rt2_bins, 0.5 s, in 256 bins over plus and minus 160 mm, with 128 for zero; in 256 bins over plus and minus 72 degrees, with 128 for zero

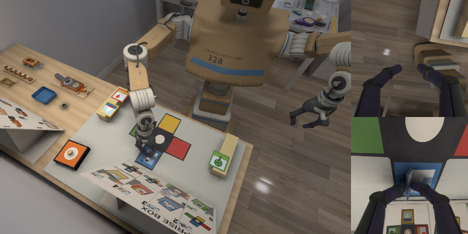R 564 -274 30, 25 0 -97, 21 98 6, 0, tips 0 -8 146, 0 9 145. L 364 304 217, 0 0 -100, -3 -100 0, 28, tips 0 22 146, 0 -22 147. Base. Camera 844 -81 831, -53 -12 -84, -25 97 2

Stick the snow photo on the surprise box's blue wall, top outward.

0 127 125 126 118 131 128 173 128 114 127 128 142 129 128 128 128 128 128 128 199 128 128 128 128 128 128 128 128 128
